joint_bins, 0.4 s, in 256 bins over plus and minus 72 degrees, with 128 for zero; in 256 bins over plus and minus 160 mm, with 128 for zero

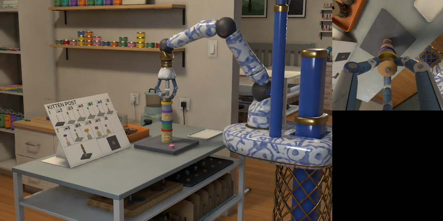R joints -44 28 -40 91 19 69 173, 515 124 255, -1 0 -100, -99 -13 1, 37, tips 0 -26 146, 22 13 146, -24 13 146. Torso joints 510. Base. Camera -749 2000 620, 55 -81 -19, -83 -56 0

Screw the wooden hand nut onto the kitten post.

104 147 84 129 158 139 127 40 128 128 128 128 128 128 128 128 128 128 128 128 128
